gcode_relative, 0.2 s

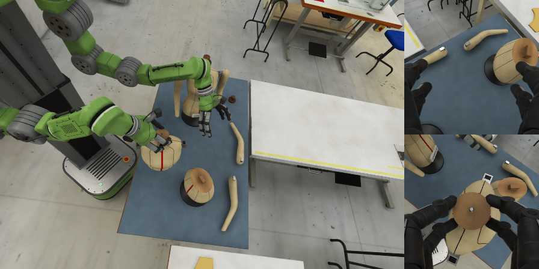R 559 116 417, 24 49 -84, 93 -37 5, 35, tips 19 -25 145, 18 26 145, -18 27 145, -18 -28 145. L 669 344 326, 64 -16 -76, -13 -99 10, 118, tips 18 67 147, 18 -67 147, -18 -67 146, -18 67 147. Base. Camera 789 -114 1049, -17 46 -87, 80 58 15

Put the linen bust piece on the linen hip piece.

T1 G91 G1 X16.8 Y-1.1 Z18.3 A0.3 B-0.1 C-7.5 S20.7
T2 G91 G1 X0.0 Y0.0 Z0.0 A0.0 B0.0 C0.0 S118.2
